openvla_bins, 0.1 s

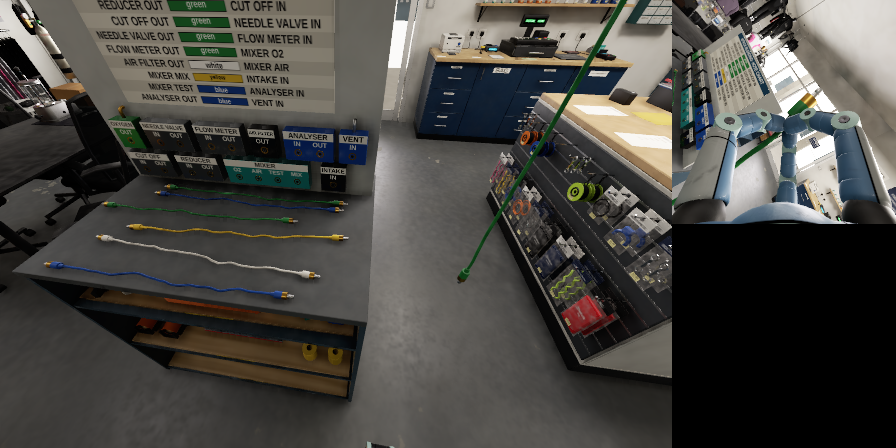R 271 -320 161, -71 -59 38, 65 -76 5, 0, tips 0 -6 134, 7 4 128, -4 10 135. Base. Head 12 44. Camera 543, 0 -72 -69

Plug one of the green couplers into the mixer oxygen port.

128 128 128 128 128 128 27 128 128 128 128 128 128 128 128 128 128 128 128 128 128
